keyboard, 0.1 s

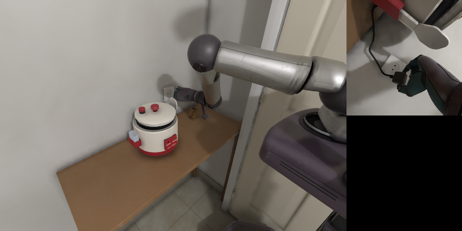R 34 400 890, -20 10 98, -98 3 -20, 20, tips 14 22 125, 16 70 125, 6 44 70, -10 41 62, -22 39 57. Camera 1401, -1 53 85, 100 1 0

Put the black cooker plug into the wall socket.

> r1 x15
